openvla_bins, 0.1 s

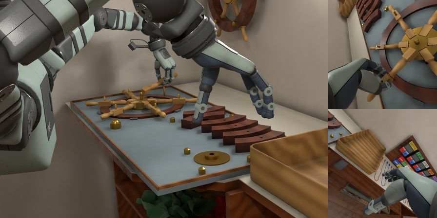R 98 6 687, 7 96 27, 98 -12 18, 81, tips 13 -10 103, 18 89 104, 3 90 105, -11 90 102. L -5 -103 1691, -10 81 58, -74 -45 50, 13, tips 11 -26 104, 19 -51 105, 5 -51 105, -9 -36 47. Base. Camera 438, -7 -96 -27

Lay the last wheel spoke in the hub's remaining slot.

128 128 128 128 128 128 255 128 128 128 128 128 128 128 128 128 128 128 128 128 130 129 127 127 128 2 128 128 128 128 128 128 128 128 128 128 128 128 128 128 128
